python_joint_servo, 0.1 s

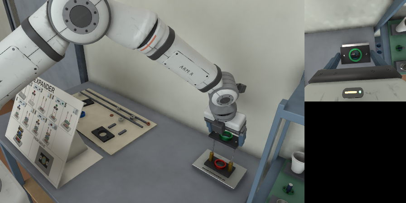R joints 33 49 79 24 33 -51, 691 -352 161, 42 -1 -91, -1 -100 0, 94. Torso joints 558. Base. Camera 93 -557 629, 65 57 -51, 66 -75 0
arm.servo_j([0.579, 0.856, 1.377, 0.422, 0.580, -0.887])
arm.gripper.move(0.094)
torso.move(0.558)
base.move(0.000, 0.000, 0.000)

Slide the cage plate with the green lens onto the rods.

arm.servo_j([0.578, 0.866, 1.382, 0.433, 0.564, -0.899])
arm.gripper.move(0.084)
